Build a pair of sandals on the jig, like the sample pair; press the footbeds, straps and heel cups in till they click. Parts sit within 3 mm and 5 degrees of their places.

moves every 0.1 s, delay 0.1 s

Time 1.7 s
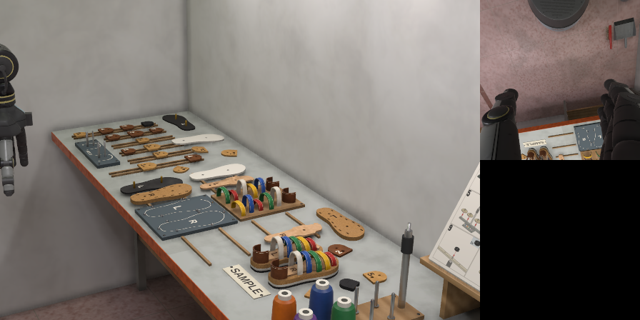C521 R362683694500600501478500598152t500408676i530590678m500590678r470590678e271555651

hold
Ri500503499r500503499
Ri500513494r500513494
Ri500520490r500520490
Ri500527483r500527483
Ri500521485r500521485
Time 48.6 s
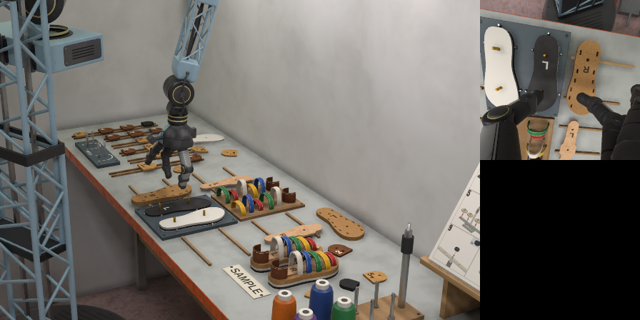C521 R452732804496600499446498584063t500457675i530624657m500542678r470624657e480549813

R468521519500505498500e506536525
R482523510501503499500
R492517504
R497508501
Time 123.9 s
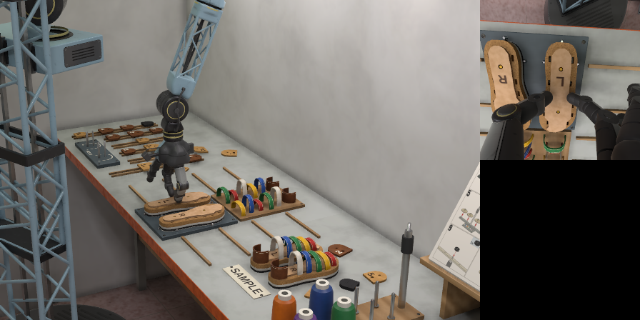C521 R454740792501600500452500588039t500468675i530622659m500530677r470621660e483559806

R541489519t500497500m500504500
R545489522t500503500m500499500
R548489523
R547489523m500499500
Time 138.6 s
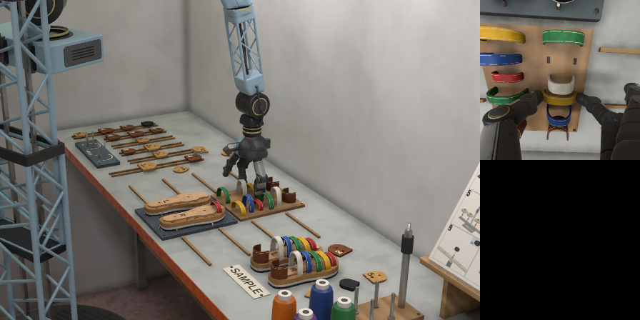C521 R513746822500600500453500588059t500458676i530615665m500540678r470616664e484563809

R499473499i500492505r500492505e493475501
R496469495i500492505r500492505e492472497
R492470490i500492505r500492505
R483476477i500492505r500492504
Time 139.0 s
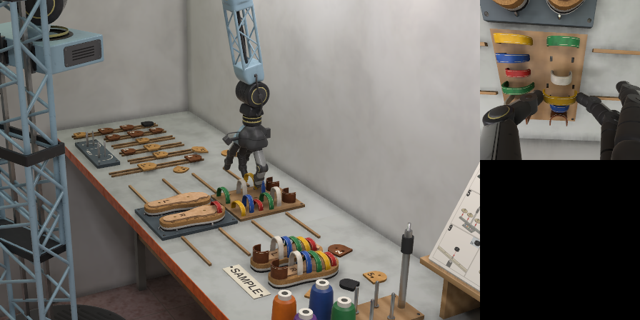C521 R512735821500600500453500588059t500458676i530605671m500540678r470606671e481552807

R476484465i500492504
R470492457
R469496457r500495502
R468498456
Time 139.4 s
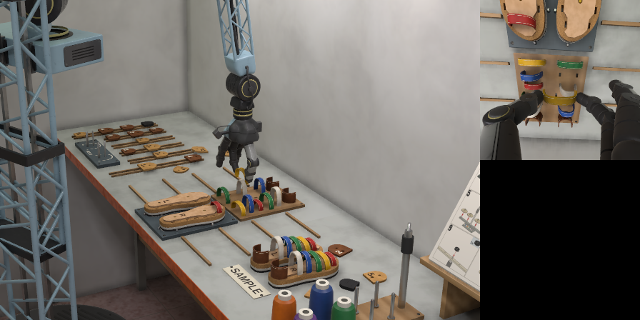C521 R504729809500600500453500588059t500458676i530597675m500540678r470599674e479546801

R468499456
R468500456
R469502456
R470506458
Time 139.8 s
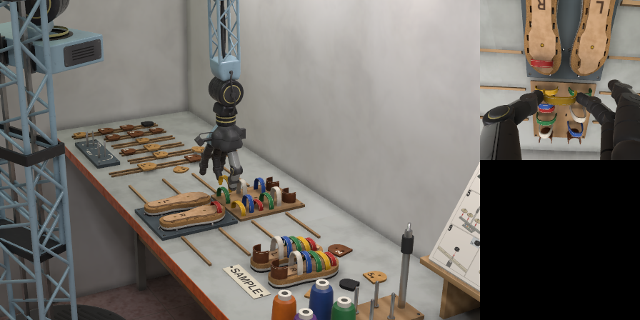C521 R492729791500600500452500588059t500458676i530596676m500540678r470595676e478544790

R473512461
R480517473
R490519485
R496514495
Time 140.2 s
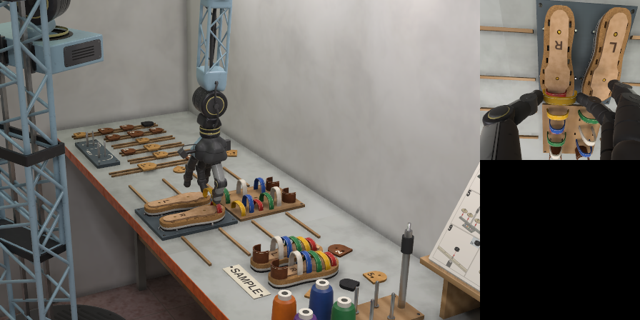C521 R481734775500600500452500588059t500458676i530596676m500540678r470595676e479549780

R499507498
R500502499
hold
R499500501500501500500
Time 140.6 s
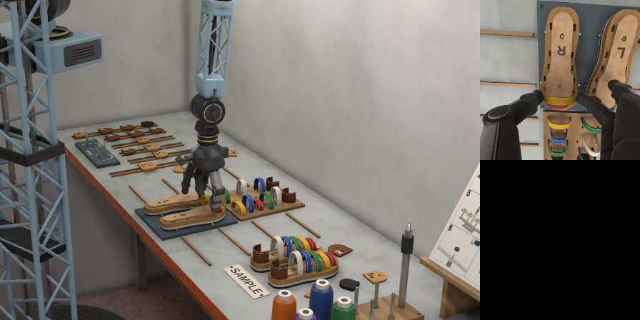C521 R480737774500600500453500588059t500458676i530596676m500540678r470595676e480551780

hold
R500500500
hold
R500500500
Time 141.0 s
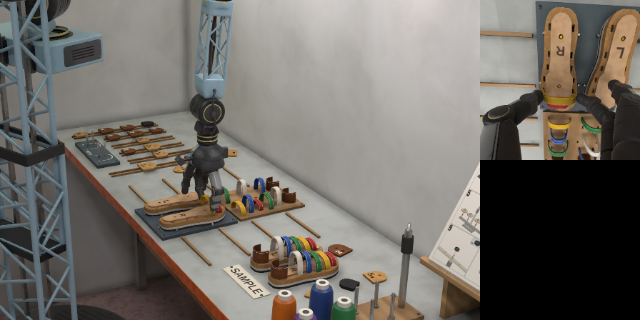C521 R480737774500600500453500588059t500458676i530596676m500540678r470595676e480551780

hold
hold
hold
R501502499500499500500
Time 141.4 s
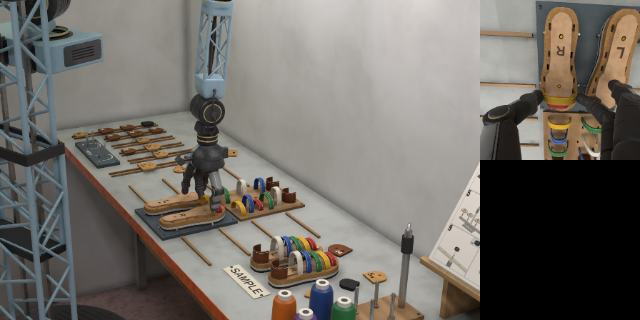C521 R480737774500600500453500588059t500458676i530596676m500540678r470595676e480551780

R501503499
R501505500
R500505500
R500506500
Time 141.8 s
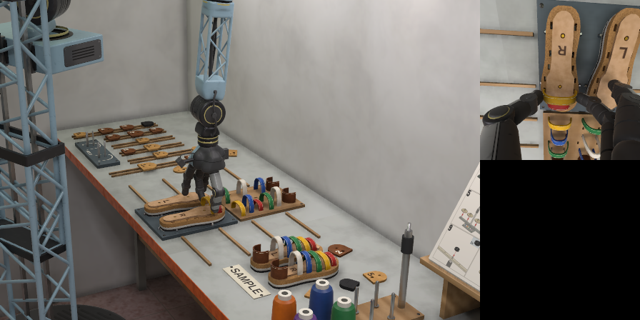C521 R481738774500600500453500588059t500458676i530596676m500540678r470595676e481552780

R500504500
R500503500
hold
R500500500
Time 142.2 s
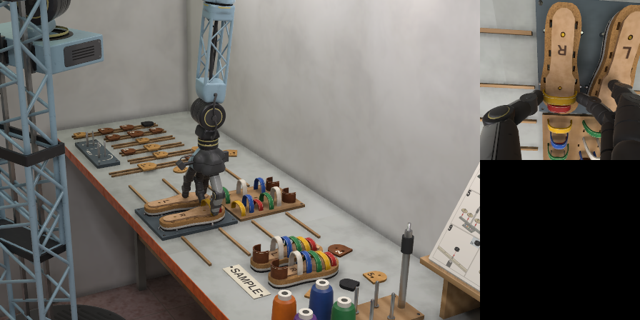C521 R480740774500600500453500588059t500458676i530596676m500540678r470595676e481554780

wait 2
R500502500t500526493i500501499m500462487r500502499
R500505500t500536488m500449478
R500509500t500537488i500500499m500448477r500501500
R500512500i500499501m500447477r500499500
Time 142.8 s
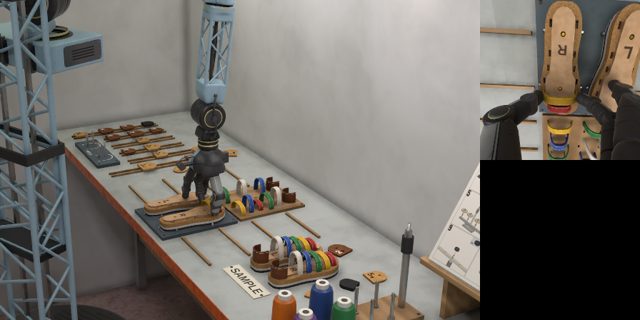C521 R481740774500600500453500588058t500459675i530596675m500539677r470596675e482555780

R500515500
R500517500i500499501m500447478r500499501
R500517501
hold
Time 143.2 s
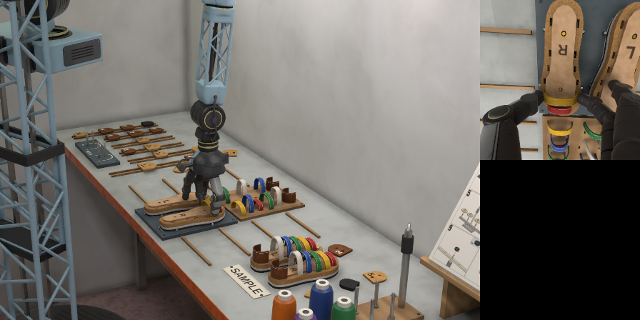C521 R481741774500600500453500588058t500460675i530596676m500541677r470596675e482556780

hold
R499510501t500530492i500498501m500453484r500498500
R499503501t500526494m500459488
R499499501t500523495m500463490
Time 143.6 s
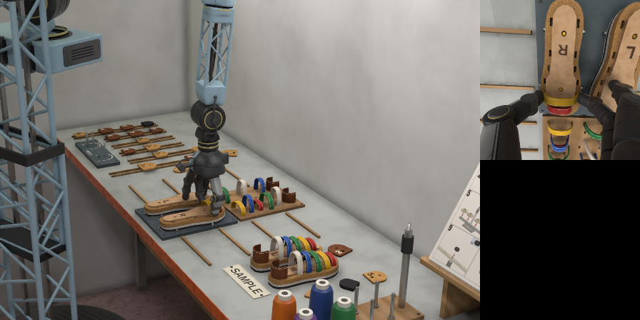C521 R481741774500600500453500588058t500460675i530596676m500541677r470596676e482556780

R499496501t500521495m500466491
R499496501t500520496m500469492
R500497501500499500500t500519496m500471493
Rm500472493
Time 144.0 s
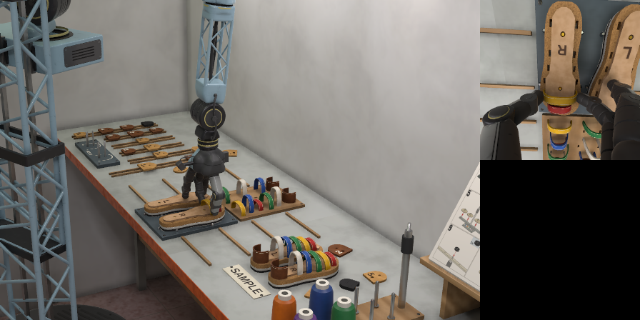C521 R480740774500600500452500588058t500459675i530595676m500540677r470594676e481554781

R500499501t500518496m500473493
hold
Rm500474494
hold
Rt500517497
hold
R500501500t500509499m500487498
R500502500t500500499m500500501
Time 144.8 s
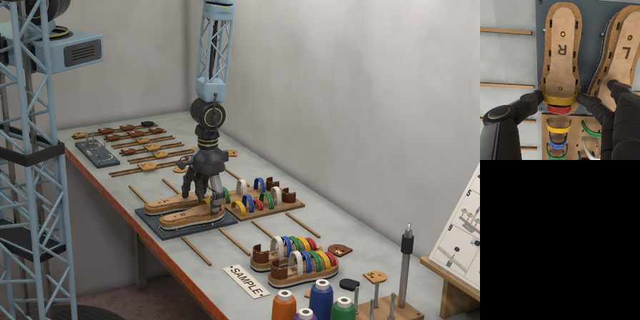C521 R480740774500600500452500588059t500458676i530595676m500540678r470594676e481554781

R500503500t500499500m500501500
hold
Rt500499500m500500499
Ri500502499m500501500r500502499
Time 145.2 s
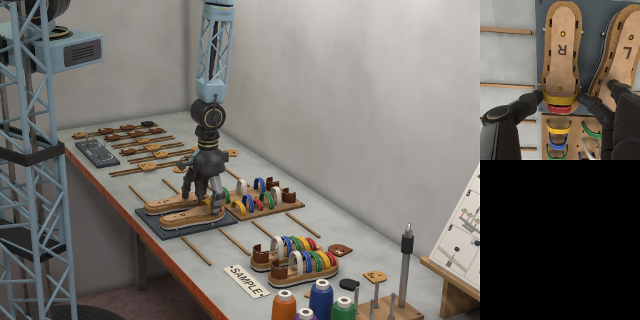C521 R480740774500600500452500588062t500457675i530595676m500542678r470594676e482555781

R499499500t500495500i500504498m500504500r500504498
R500497500t500490500i500516491m500509500r500517491
R500489500i500519489m500507500r500520489
R500477501t500495500i500519488m500504500r500516490
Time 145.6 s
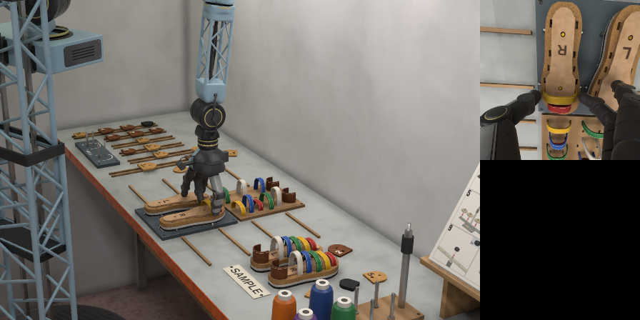C521 R480740774500600500452500588074t500451676i530605671m500548678r470605671e481554781

R502469507i500514490r500513491
R505471519i500510492r500510492
R510480533r500508494
R514490545i500503497
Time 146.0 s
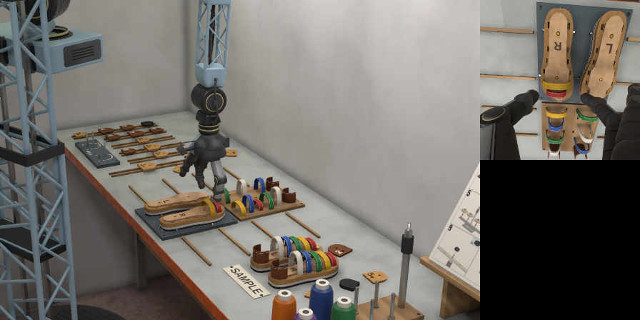C521 R482729779500600500452500588079t500448676i530622659m500550678r470621660e478544782

R517498551
R517504554i500501499
R515510550
R514517543
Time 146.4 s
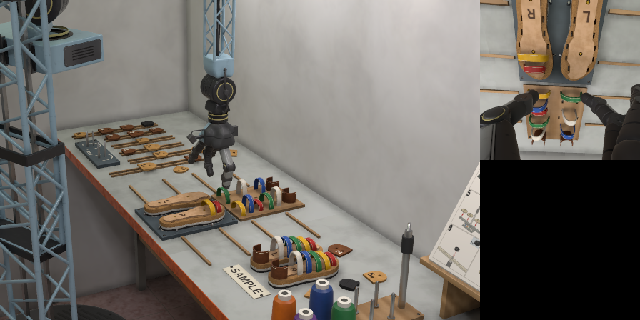C521 R489729802500600500452500588079t500448676i530625657m500550678r470625657e478544801

R510526530
R505534516
R502535505
R500529500
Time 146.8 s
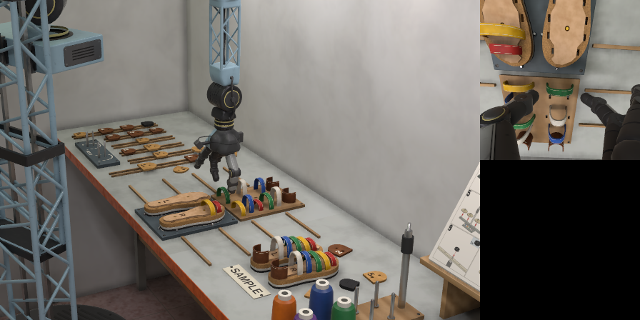C521 R491739810500600500452500588079t500448676i530625657m500550678r470624657e481552808

R500519499
R500509500
R500503500
hold
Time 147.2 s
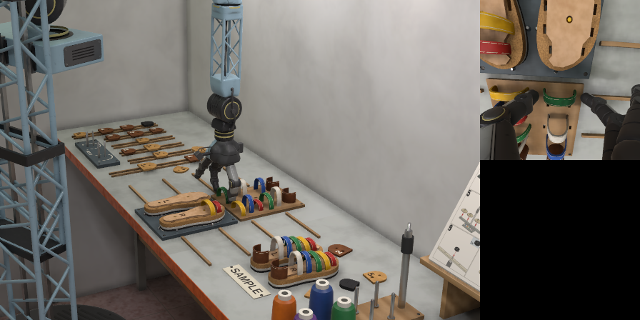C521 R491746810500600500452500588079t500448676i530625657m500550678r470624657e483561810

hold
R499500499500501500500t500504500m500496500
R499501499t500505500m500495500
Rt500505500m500495500
Rt500505500m500495500
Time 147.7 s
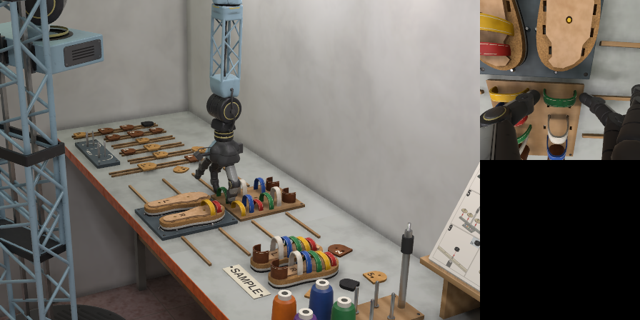C521 R491747810500600500453500588072t500451676i530625657m500546678r470624657e484561810

Rt500505500m500495500
Rt500505500m500495500
Rt500505500m500495500
Rt500505500m500495500
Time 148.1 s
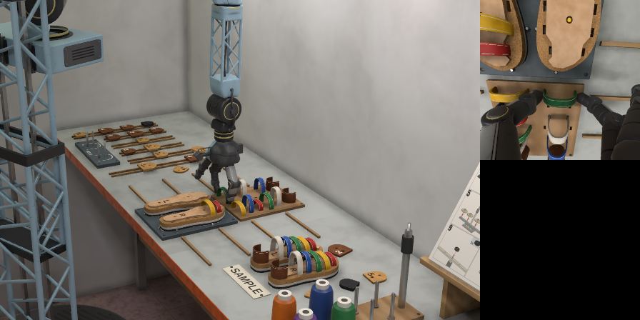C521 R491747810500600500453500588061t500457676i530625657m500541678r470624657e484561810

Rt500506499i500499501m500491498
Rt500519496i500494505m500470492r500497503
Rt500531491i500493506m500453482r500493506
R499499500t500535488i500492506m500449478r500491508
R499494500t500537487i500492506m500448477r500492506
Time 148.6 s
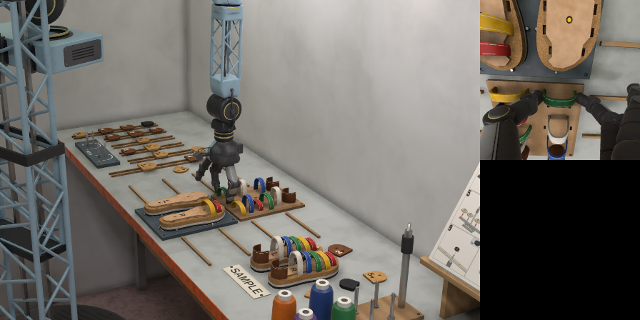C521 R491747810500600500453500588056t500458675i530619662m500538677r470620661e484561810

R499487499t500537488i500492506r500491506
R498478496i500492505r500494504
R495473489i500492505
R490471476i500492505r500502499
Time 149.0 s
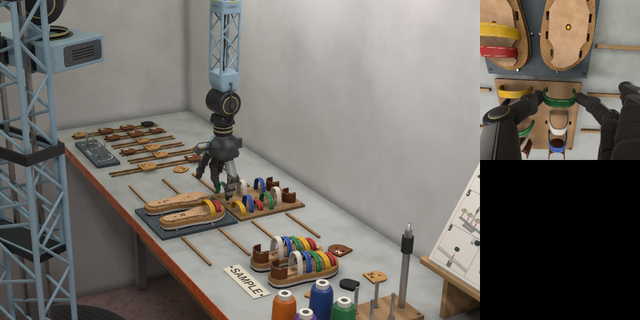C521 R490740809500600500453500588056t500459675i530609669m500538677r470605672e482557809

R483473462i500492505
R479478453i500492505
R477483451500500500500
R477488450e494488460
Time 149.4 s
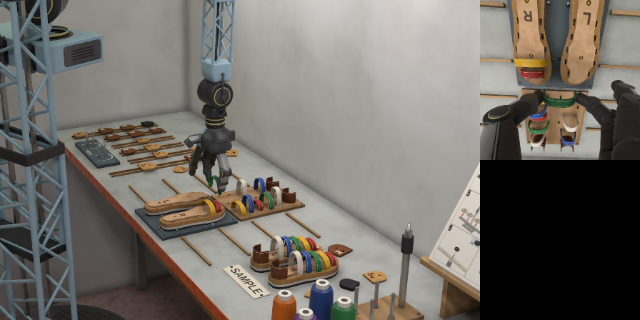C521 R484730794500600500452500588056t500459675i530600674m500538677r470607671e479546799

R477492450e494493459
R480501456e497501463
R484510465e501510472
R491518480e506519486
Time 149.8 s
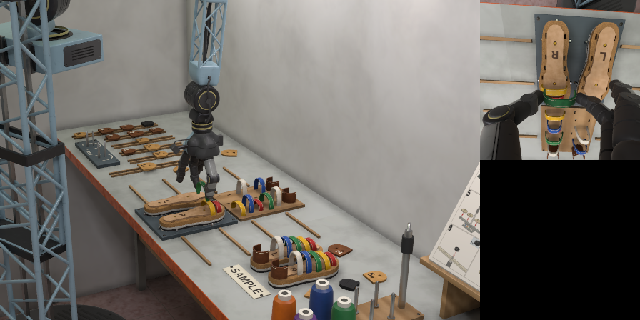C521 R476729775501600500452500588056t500459675i530598676m500538677r470607671e477543783

R496521491e508522497
R500516499e507517503
R500508501e504509504
R500502500e502503504
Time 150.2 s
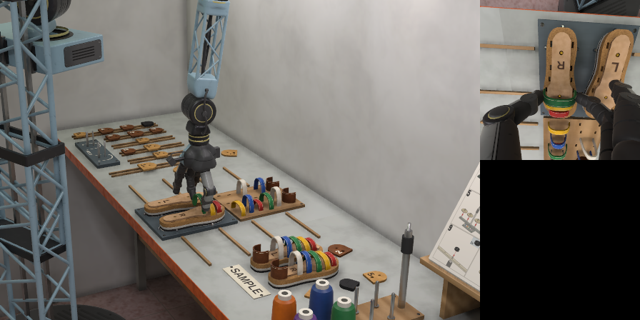C521 R474735771500600500452500588056t500459675i530598676m500538677r470607671e480550779

Re501502502
R500500500
hold
hold
R500500500
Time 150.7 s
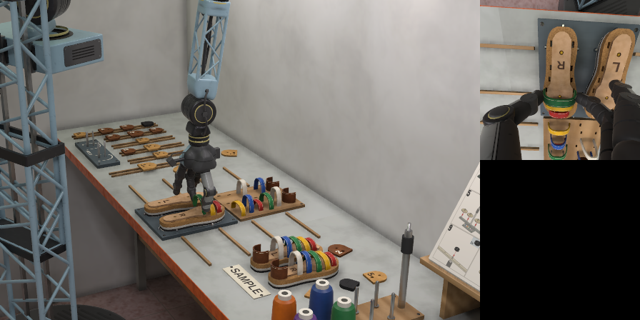C521 R474736771500600500453500588056t500459675i530598676m500538677r470607671e480551780

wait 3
R501501500500499500500
R502503501500498501500
R502504501
R501504500
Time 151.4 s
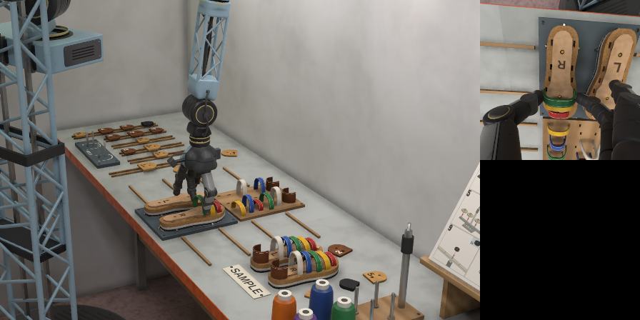C521 R475737771499600500451500587056t500459675i530598676m500538677r470607671e480552779

R500504500
R500505500
R500507501
R500509500
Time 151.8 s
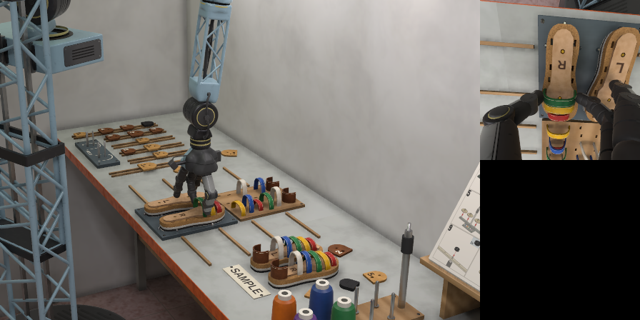C521 R475739771499600500451500587056t500459675i530598676m500538677r470607671e481553779

R500511500
R500513500
R500517500
R500519500
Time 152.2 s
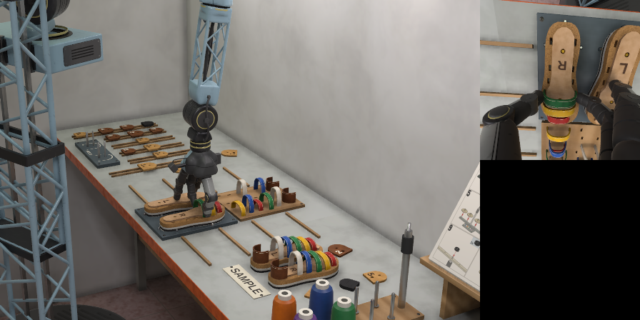C521 R475740771500600500451500587056t500460675i530598676m500539677r470607671e482555780

hold
hold
hold
R499510501t500530491m500451483
R499503501t500528493m500455486
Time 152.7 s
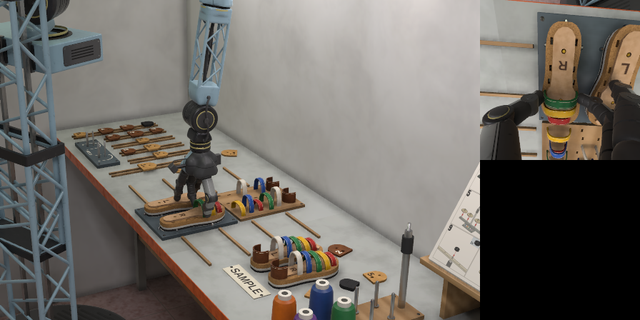C521 R475740771500600500451500587056t500460674i530598676m500540676r470607671e482556780

R499499501t500526494m500458487
R499496501t500525494m500460488
R500496500500501500500t500524494m500462488
Rt500524494m500463489
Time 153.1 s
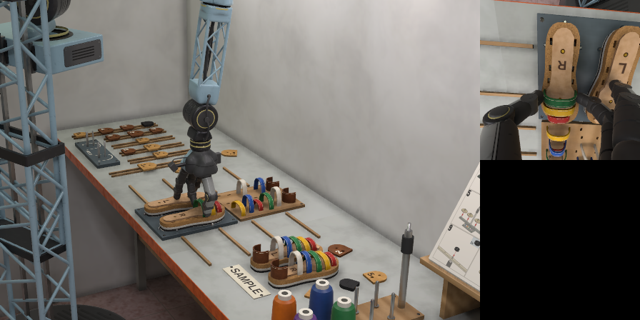C521 R475740771499600500451500587056t500459675i530598676m500539677r470607671e481555780

Rt500523494m500464489
Rm500465490
hold
Rt500523495
hold
Rt500522495
hold
R500500500t500511498m500482496
R500501500t500501500m500500501
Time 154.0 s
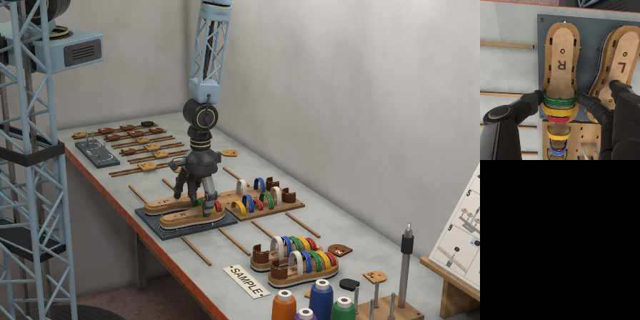C521 R475739771500600500452500588057t500459675i530598676m500539678r470607671e481554780

Rt500499500m500501500
R500501500
R500500500t500499499m500500499
Rt500499500
R500499500t500495500i500502499m500504500r500501499
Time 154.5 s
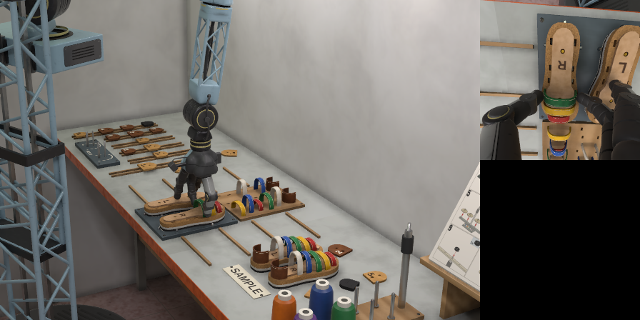C521 R475740771500600500452500588062t500457675i530598676m500542678r470607671e481555780

R500497500t500492500i500514492m500508500r500508494
R500488500i500516490r500511492
R500475501t500495500i500514491m500504500r500511492
R506469507i500511492r500507495
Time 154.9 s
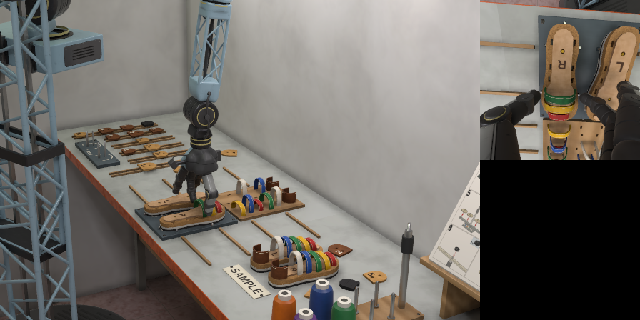C521 R475737771500600500452500588075t500450675i530611668m500549678r470613667e481553779

R516472519i500510492r500509492
R526482531r500505495
R534492540i500505496r500505496
R537500545i500505496r500505496
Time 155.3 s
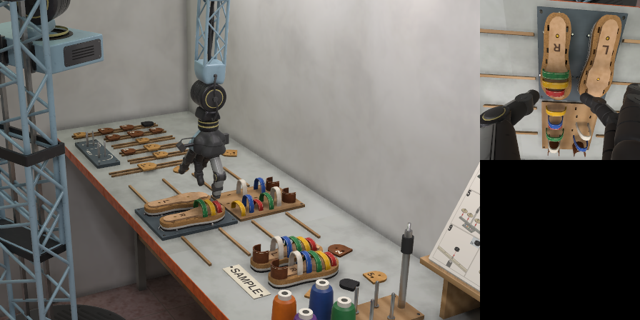C521 R482727780500600500452500588077t500449675i530621661m500549678r470618663e477542782

R539503547
R539505546r500505496
R539505545e505510527
R538505546e505512528
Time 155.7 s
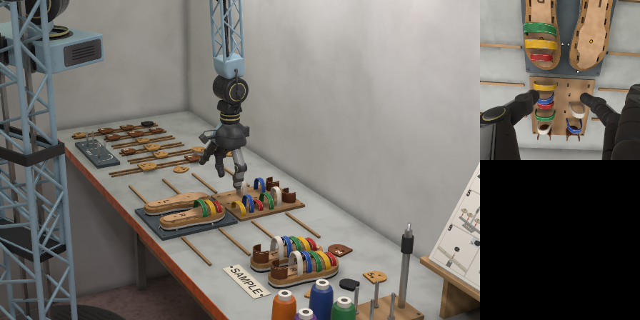C521 R499728800499600500452500588077t500449675i530623658m500549678r470623658e479545794

R539505546500500499500r500502498e505513527
R539508545
R537513543
R530520536
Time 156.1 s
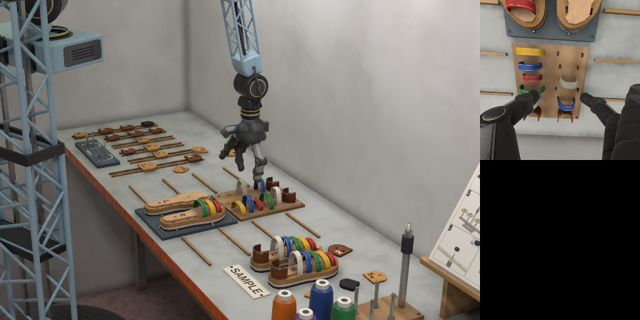C521 R513731817500600500452500588077t500449675i530623659m500549678r470623659e480549802

R520528524
R510532512
R504530503
R501521500
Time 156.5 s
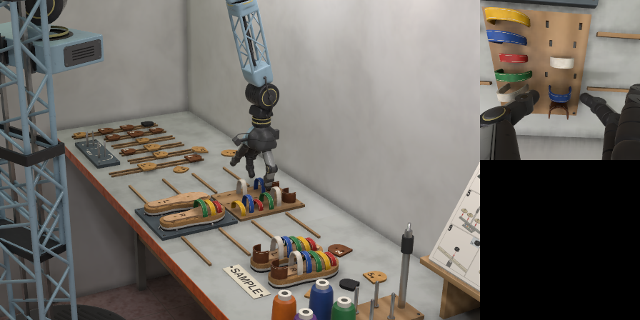C521 R520742826499600500452500588077t500449675i530623659m500549678r470623659e484562808

R500511499
R499503500
hold
hold
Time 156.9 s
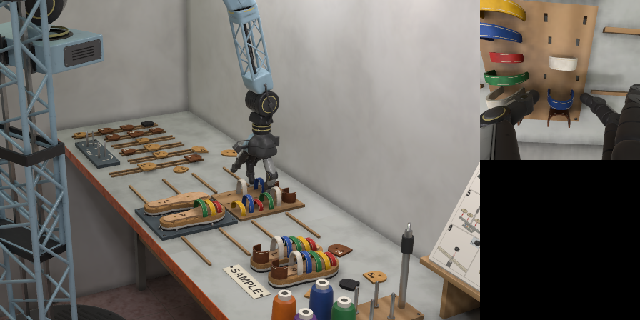C521 R520746826500600500452500588077t500449675i530623659m500549678r470623659e485567809

hold
R499500500500501500500t500504500m500496500r500502498
R499501501t500505500m500495500
Rm500495500
Rt500505500m500495500
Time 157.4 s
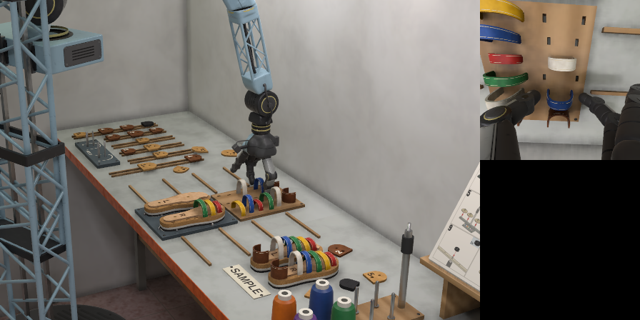C521 R520746826500600500453500588070t500452676i530623659m500545678r470622659e485567809

Rt500505500m500495500
Rt500505500m500495500
Rt500505500m500495500
Rt500505500m500495500
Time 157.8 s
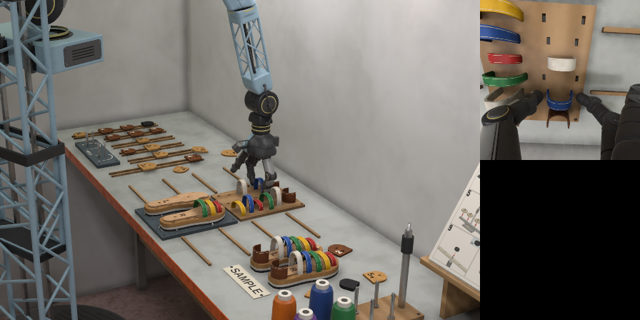C521 R520746826500600500453500588060t500457676i530623659m500540678r470622659e485567810

Rt500505500m500495500
Rt500505500m500495500
Rt500505500m500495500
Rt500505500m500495500
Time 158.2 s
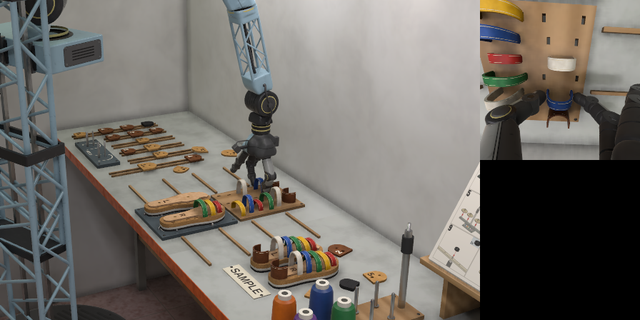C521 R520746826500600500453500588049t500462676i530623659m500534678r470622659e485567810

Rt500505499i500501499m500492498r500502498
Rt500518495i500498501m500472490r500499501
Rt500530489i500495504m500455479r500496503
R500499500t500534487i500492506m500451476r500493506
R500494500t500535486i500494505m500450475r500492506
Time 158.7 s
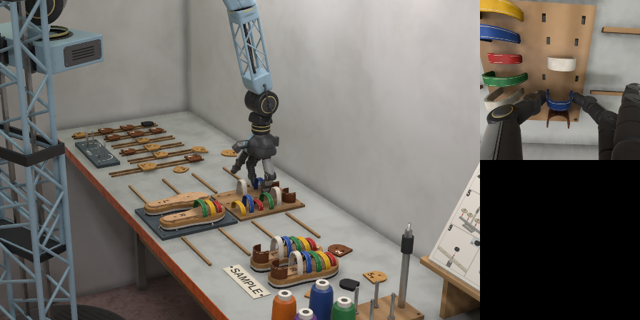C521 R520746826500600500453500588043t500465675i530618663m500531677r470620661e485567810

R499488500i500496503r500492506
R499478500t500534487i500498501r500492505
R498471498r500493505
R492468490i500498501r500494504
